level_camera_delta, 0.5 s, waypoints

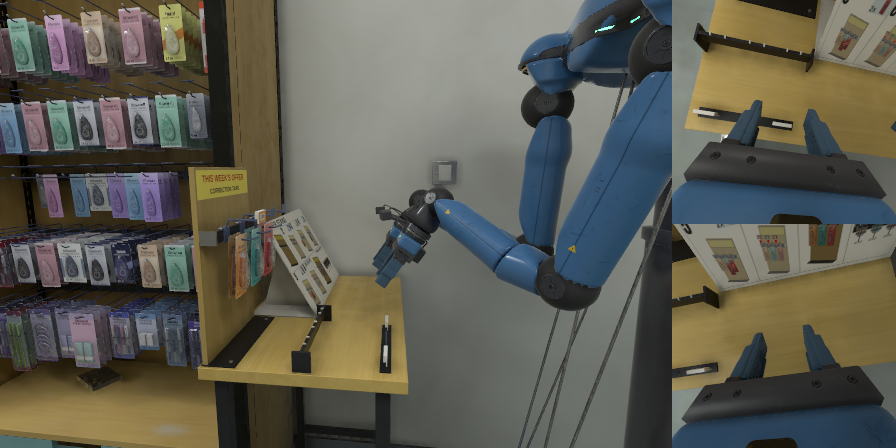R 127 281 1110, -57 82 9, 15 -1 99, 52. L 112 264 884, -57 82 8, 15 0 99, 60. Base. Camera 410, 0 14 99, 100 2 0

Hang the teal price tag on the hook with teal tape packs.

R500500500 L514584509500500500500 B500500500
